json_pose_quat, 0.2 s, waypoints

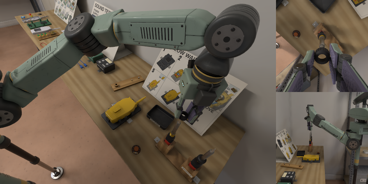R 574 -466 1066, 0 0 -100, 64 -77 0, 26. Base. Camera 299 -490 1407, 54 39 -75, 64 -76 6
{"arm": {"position": [0.574, -0.466, 1.066], "rotation": [0.000, -0.941, -0.337, -0.001], "gripper": 0.026}, "base": [0.000, 0.000, 0.000]}

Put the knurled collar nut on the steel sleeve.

{"arm": {"position": [0.574, -0.466, 1.051], "rotation": [0.000, -0.916, -0.402, -0.001], "gripper": 0.000}}
